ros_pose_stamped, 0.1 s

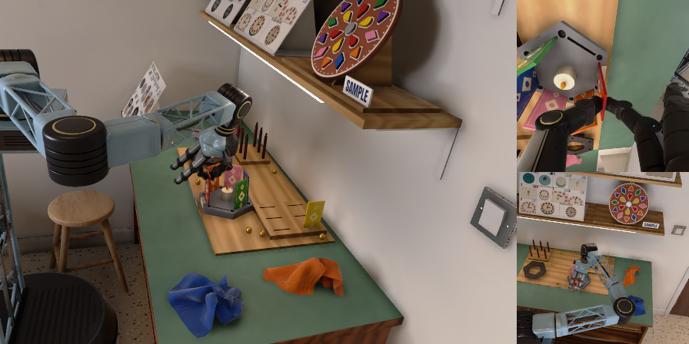R 609 -118 127, -14 27 -95, -99 -7 12, 0, tips 0 -11 175, 30 102 174, 0 9 177, -30 106 172. Base. Camera 356 -1284 748, 30 84 -45, 95 -28 12
pose: {position: {x: 0.6089, y: -0.1178, z: 0.1265}, orientation: {x: -0.716, y: 0.681, z: 0.144, w: 0.050}}
gripper: {position: 0.0000}
thumb: {thumb_x: 0.0000, thumb_y: -0.0109, thumb_z: 0.1746}
index: {index_x: 0.0303, index_y: 0.1017, index_z: 0.1741}
middle: {middle_x: 0.0000, middle_y: 0.0087, middle_z: 0.1774}
ring: {ring_x: -0.0303, ring_y: 0.1057, ring_z: 0.1718}
base: {forward: 0.0000, left: 0.0000, turn_left: 0.000}

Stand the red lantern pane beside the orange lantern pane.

pose: {position: {x: 0.6091, y: -0.1179, z: 0.1263}, orientation: {x: -0.716, y: 0.681, z: 0.143, w: 0.049}}
thumb: {thumb_x: 0.0000, thumb_y: 0.0061, thumb_z: 0.1666}
index: {index_x: 0.0303, index_y: 0.1047, index_z: 0.1721}
middle: {middle_x: 0.0000, middle_y: -0.0192, middle_z: 0.1624}
ring: {ring_x: -0.0303, ring_y: 0.1067, ring_z: 0.1708}
